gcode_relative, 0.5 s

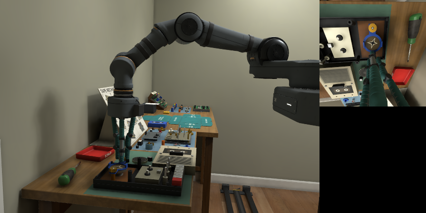R 641 18 66, 1 0 -100, 76 65 1, 20. Base. Camera 399 845 350, 14 -98 -13, -99 -15 3

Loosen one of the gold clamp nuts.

G91 G1 X-0.1 Y0.4 Z0.2 A0.2 B0.2 C-31.1 S34.9
